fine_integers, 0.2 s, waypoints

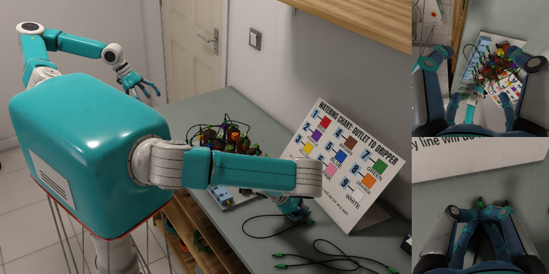R 495 -416 16, 56 -40 -72, -83 -27 -49, 2, tips 0 -6 118, 5 0 117, 0 10 120, -10 0 121. L 395 254 237, 22 -49 -84, 74 65 -18, 99, tips 0 56 123, 56 0 123, 0 -56 123, -56 0 124. Base. Camera -406 -787 1003, 60 54 -59, 67 -74 0
49521,-41639,1569,-21740,18503,-11372,235,0,-619,11843,479,0,11749,0,956,12026,-992,0,12050,39460,25435,23674,10406,24604,-5294,9902,0,5638,12333,5603,0,12348,0,-5605,12339,-5610,0,12359,0,0,0

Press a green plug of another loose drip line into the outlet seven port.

49592,-41640,2727,-21741,18504,-11383,0,0,555,11037,-1398,0,10418,0,-1444,10326,1508,0,10250,39480,25422,23683,10406,24607,-5293,9953,0,5603,12317,5588,0,12328,0,-5597,12319,-5576,0,12340,4,0,0
